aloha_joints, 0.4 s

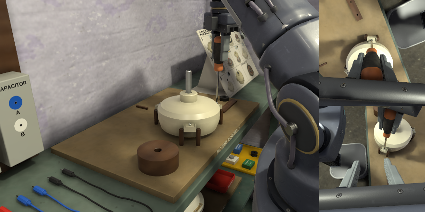R joints 72 9 37 97 15 90 -127, 330 -341 277, 1 70 -71, 100 0 1, 46. L joints -40 60 30 63 -36 83 -48, 383 -213 230, 0 0 -100, -86 50 0, 29. Torso joints 541. Base. Camera 60 577 405, 53 -77 -37, -83 -56 -3
[-0.694, 1.053, 0.532, 1.101, -0.634, 1.445, -0.840, 0.26, 1.251, 0.160, 0.638, 1.694, 0.256, 1.564, -2.216, 0.42, 0.541, 0.000, 0.000, 0.000]

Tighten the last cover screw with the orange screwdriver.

[-0.610, 1.091, 0.702, 1.130, -0.772, 1.480, -1.683, 0.00, 1.251, 0.161, 0.638, 1.694, 0.256, 1.564, -2.216, 0.42, 0.542, 0.000, 0.000, 0.000]
